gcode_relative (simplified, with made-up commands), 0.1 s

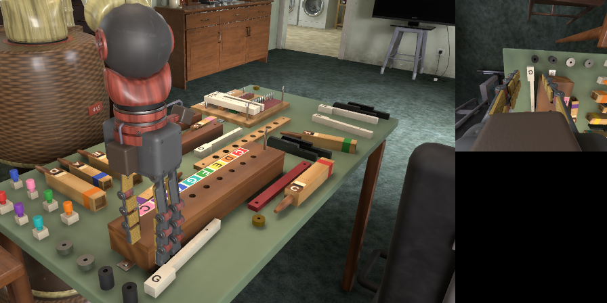R 684 -501 103, 0 0 -100, -98 18 0, 53. Base. Camera 937 -888 468, -30 84 -44, 94 35 3

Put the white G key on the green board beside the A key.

G91 G1 X1.1 Y2.0 Z-3.3 A-0.1 B-0.1 C0.0 S29.6
